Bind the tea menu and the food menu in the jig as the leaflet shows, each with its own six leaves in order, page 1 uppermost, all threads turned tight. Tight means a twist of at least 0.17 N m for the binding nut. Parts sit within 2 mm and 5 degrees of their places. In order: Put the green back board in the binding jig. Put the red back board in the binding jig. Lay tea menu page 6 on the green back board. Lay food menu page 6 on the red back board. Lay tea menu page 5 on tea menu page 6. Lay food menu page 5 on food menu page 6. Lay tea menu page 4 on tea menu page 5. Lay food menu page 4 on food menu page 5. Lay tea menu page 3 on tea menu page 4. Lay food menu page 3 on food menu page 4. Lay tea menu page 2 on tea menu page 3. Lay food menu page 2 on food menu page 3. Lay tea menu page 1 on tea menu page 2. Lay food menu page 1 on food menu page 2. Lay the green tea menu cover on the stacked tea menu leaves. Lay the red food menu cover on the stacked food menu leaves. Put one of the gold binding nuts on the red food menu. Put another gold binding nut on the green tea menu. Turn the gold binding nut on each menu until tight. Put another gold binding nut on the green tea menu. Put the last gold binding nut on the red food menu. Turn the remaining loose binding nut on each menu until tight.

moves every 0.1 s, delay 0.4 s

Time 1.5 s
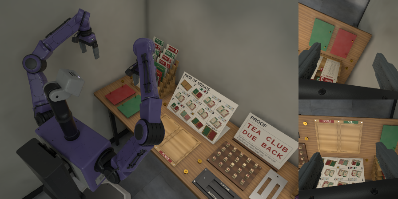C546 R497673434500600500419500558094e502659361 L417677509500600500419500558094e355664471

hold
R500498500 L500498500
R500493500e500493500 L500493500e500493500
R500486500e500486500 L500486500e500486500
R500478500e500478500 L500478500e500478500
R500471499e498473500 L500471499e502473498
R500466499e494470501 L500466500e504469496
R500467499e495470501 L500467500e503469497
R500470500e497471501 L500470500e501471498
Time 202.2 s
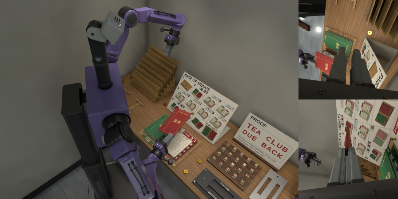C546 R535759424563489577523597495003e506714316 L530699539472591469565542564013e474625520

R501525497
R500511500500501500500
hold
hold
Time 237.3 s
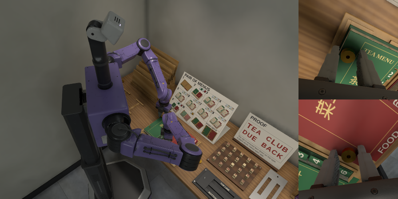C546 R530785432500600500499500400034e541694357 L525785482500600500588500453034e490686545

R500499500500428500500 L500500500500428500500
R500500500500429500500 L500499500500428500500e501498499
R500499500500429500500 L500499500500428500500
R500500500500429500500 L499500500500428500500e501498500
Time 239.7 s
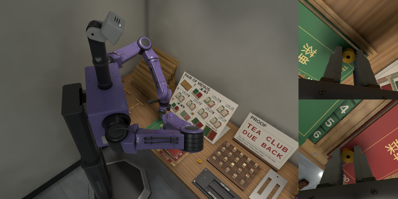C546 R530785432500600500600500510022e543680366 L525785483500600500537500593024e492683543

R500500500500572500500e497519489 L500500500500572500500e498505502
R500500500501572500500e495523486 L500500500500572500500
R500500500501572500500 L500500500500572500500
R500500500501572500500 L500500500500572500500e498503502
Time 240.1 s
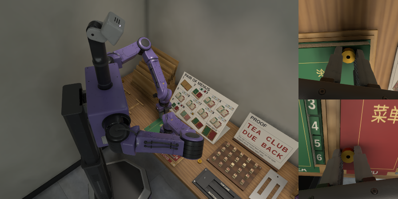C546 R530785432500600500576500435022e543685362 L525785483500600500593500538024e491684544

R500500500501571500500 L500500500500572500500
R499500500500571500500 L500500500500572500500e497504503
R499500500500572501500 L500500500500572500500
R499500500500572501500 L500500500500571500500e497506502
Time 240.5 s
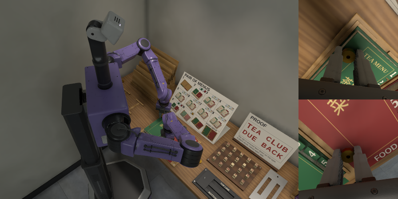C546 R530785432500600500506500400023e542693357 L525785483500600500592500460024e490686545

R499500500501572500500 L500500500500572500500
R500500500500568500500 L500500500500568500500
R500500500500549500500 L500500500500550500500
R500500500500528500500
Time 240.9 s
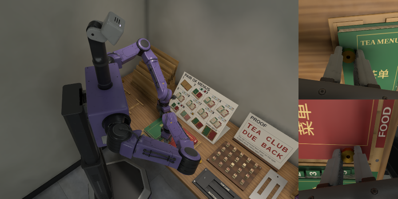C546 R530785432500600500433500426023e540700354 L525785483500600500535500406024e490687545

hold
hold
hold
hold
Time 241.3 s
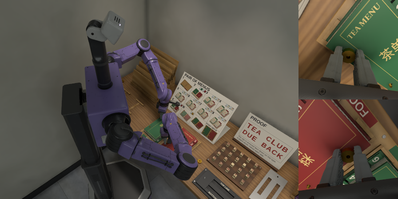C546 R530785432500600500400500491023e537706352 L525785483500600500462500408024e490687545

R500500500500478500511 L500500500500478500511e498502502
R500500500500455500500 L500500500500456500500
R500500500500437500500 L500500500500437500500e499501501
R499499500500430500500 L500500500500431500500
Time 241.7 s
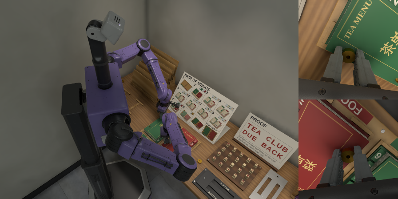C546 R530785432500600500400500501022e537707351 L525785483500600500454500411024e490687545

R499499500500429500500 L500500500500429500500e500499500
R500499500500428500500 L500499500500428500500
R500500500500428500500 L500499500500428500500e501498499
R500500500500428500500 L500500500500428500500
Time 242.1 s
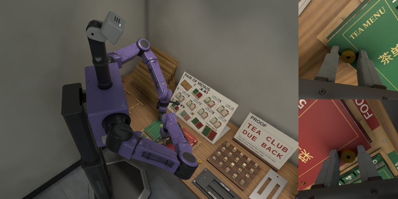C546 R530785432500600500406500465034e538704352 L525785483500600500489500401035e490687545

R500500500500429500500 L500500499500428500500e502498498
R500499500500429500500 L500500500500428500500
R500499500500429500500 L500499500501428500500e502496499
R500499500500428500500 L499500500501428500500
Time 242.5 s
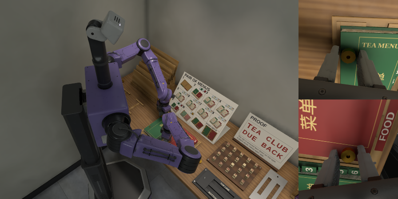C546 R530785432500600500460500408034e541697355 L525785483500600500563500422035e490686545

R500499500500428500500 L500499499500429500500e502498498
R500499500500428500500 L500499499500429500500
R500500499500429500500 L500500500500428500500e502497499
R500500500500429500500 L499500500500428500500
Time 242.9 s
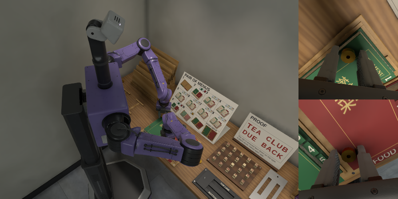C546 R530785432500600500538500407034e542690359 L525785483500600500600500492035e491685544

R500500500500428500500 L500500500500428500500e501498500
R500499500500428500500 L500499500500428500500
R500500500500428500500 L500500500500428500500e501498498
R500500500500429500500 L500500500500428500500
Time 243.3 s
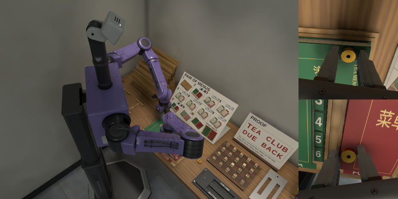C546 R530785432500600500593500463034e543683363 L525785482500600500576500565035e491684544

R500500500500428500500 L500500500499428500500e500497500
R500499500500428500500 L500499500499429500500
R500499499500428500500 L499500500500429500500e501496499
R500499500500436500483 L499500500500436500482
